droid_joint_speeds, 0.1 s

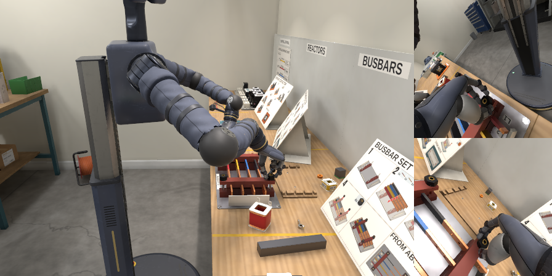R joints 44 59 -72 119 26 -63 66, 482 -223 939, 0 1 -100, 100 6 0, 20, tips 6 27 123, 24 55 123, 7 69 126, -10 43 56, -22 42 51. L joints 64 31 -90 101 101 -64 -71, 370 25 940, 0 -1 -100, 66 75 -1, 18, tips 23 -31 124, 29 -69 125, 1 -59 124, -10 -43 56, -22 -42 51. Torso joints 819. Base. Camera 22 -1133 1464, 22 91 -36, 97 -24 -1

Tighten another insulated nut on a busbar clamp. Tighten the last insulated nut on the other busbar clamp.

[0.10, 0.01, 0.04, 0.05, 0.13, -0.09, -0.05, 0.61, 0.045, -0.076, 0.010, 0.012, 0.121, 0.010, -0.010, 0.077, 0.000, 0.001, -0.012, 0.023, -0.004, -0.010, 0.010, 0.03, 0.02, 0.08, 0.05, 0.03, -0.08, 0.05, 0.63, -0.032, 0.112, 0.009, -0.019, -0.069, -0.001, 0.007, -0.102, 0.010, 0.001, 0.002, 0.031, -0.006, 0.011, 0.003, -0.004, 0.000, 0.000, 0.00]
